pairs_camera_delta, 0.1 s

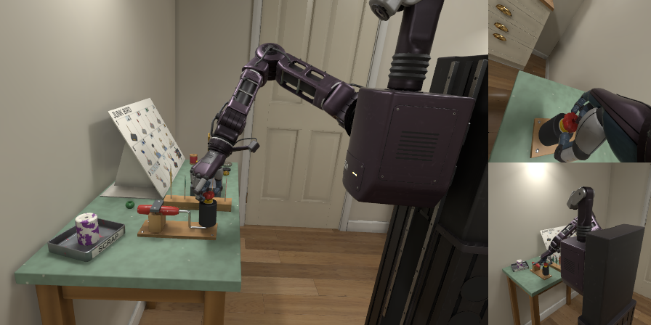R -87 89 707, -7 95 30, -55 22 -81, 22, tips 13 16 90, 13 64 91, 5 36 62, -8 34 55, -18 33 50. Base. Camera 400, 7 -95 -30

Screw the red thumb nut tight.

position x=-2 y=-1 z=+0 rotation rx=+0.6 ry=-7.7 rz=-2.3 thumb thumb_x=+0 thumb_y=-1 thumb_z=+0 index index_x=+0 index_y=+1 index_z=+0 middle middle_x=+0 middle_y=+0 middle_z=-1 little little_x=+1 little_y=+0 little_z=-1
